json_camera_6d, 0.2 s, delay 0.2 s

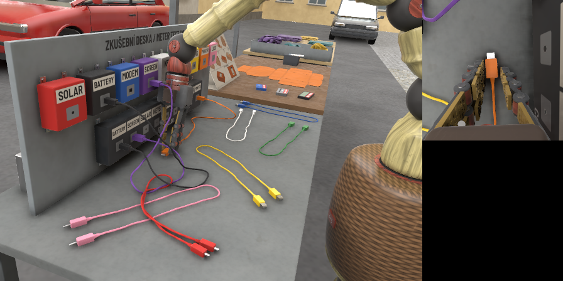R -126 12 983, -16 97 17, -93 -21 30, 25. Base. Camera 435, 8 -91 -39
{"arm": {"position": [-0.126, 0.012, 0.983], "rotation": [-0.329, 0.106, -0.938, -0.931, -0.206, 0.303], "gripper": 0.025}, "base": [0.000, 0.000, 0.000]}

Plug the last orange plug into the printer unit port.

{"arm": {"position": [-0.126, 0.013, 0.983], "rotation": [-0.329, 0.103, -0.939, -0.930, -0.207, 0.303], "gripper": 0.014}, "base": [0.000, 0.000, 0.000]}
